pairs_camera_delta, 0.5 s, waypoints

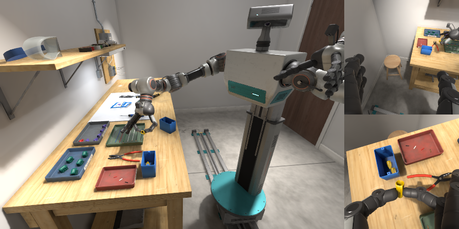R -136 86 767, -6 99 -15, -99 -4 15, 6, tips 0 -15 128, 23 91 139, 0 9 131, -23 86 141. L 381 -102 481, -81 59 -3, -28 -33 90, 126, tips 0 76 145, 23 -74 147, 0 -74 147, -23 -74 147. Base. Camera 543, -2 -90 -44

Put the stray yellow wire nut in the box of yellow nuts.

R: position x=+16 y=+52 z=-87 rotation rx=-0.4 ry=-13.7 rz=-6.2 grip=-6 thumb thumb_x=+0 thumb_y=+3 thumb_z=-2 index index_x=+0 index_y=+0 index_z=+0 middle middle_x=+0 middle_y=-5 middle_z=-3 ring ring_x=+0 ring_y=-2 ring_z=+1 | L: position x=+0 y=+0 z=+0 rotation rx=+0.0 ry=+0.0 rz=+0.1
